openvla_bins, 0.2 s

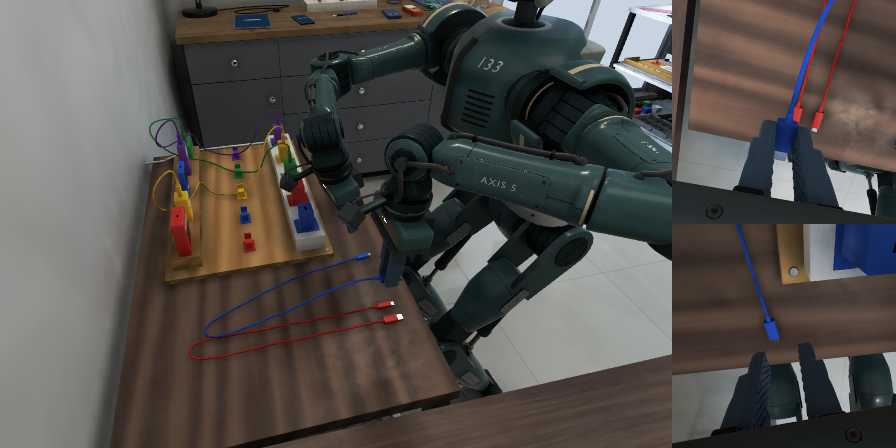R 25 -5 865, 23 70 68, -37 -58 73, 24. L 82 76 672, -8 80 60, -25 -60 76, 15. Base. Camera 614, 0 -79 -62

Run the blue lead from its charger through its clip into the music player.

134 144 133 131 127 121 56 128 129 126 127 128 130 0 128 128 128
